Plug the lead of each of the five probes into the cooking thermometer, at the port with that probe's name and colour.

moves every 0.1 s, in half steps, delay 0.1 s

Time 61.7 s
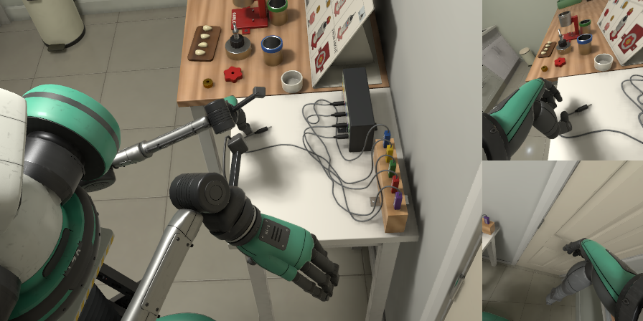C553 R499693344500600500597500475096t515488623i521606624m504606625r487607622l472604602e433662276 L471778486532594513537500407013t517472606i517433608m506456574r490460566l479461559e383754441

hold
hold
hold
L509510504499500502500
L522522509498500506500
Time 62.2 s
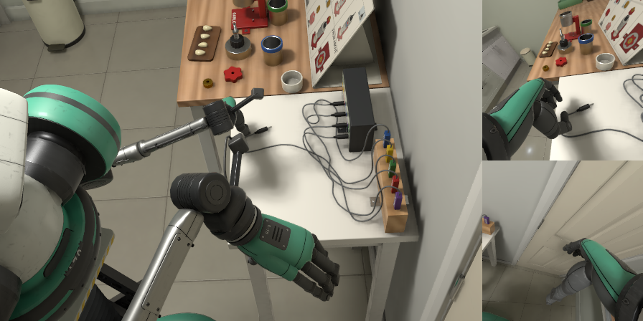C553 R499693344500600500597500475096t515488623i521606624m504606625r487607622l472604602e433662276 L471778486531594513537500407013t517472606i517433608m506456574r490460566l479461559e383754441

L539538515496500509500
L550550519496500511500
L537550514496500509500
L517544506
L504532501e500498500
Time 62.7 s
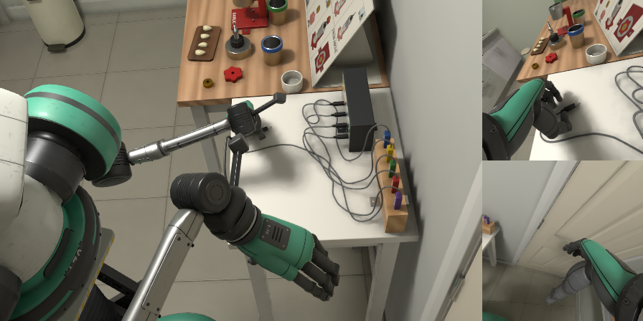C553 R499693344500600499597500475096t515488623i521606624m504606625r487607622l472604602e433662276 L480790489523597510537501407013t517472606i517433608m506456574r490460566l479461559e395756443

L498518499
L498508499
hold
hold
hold
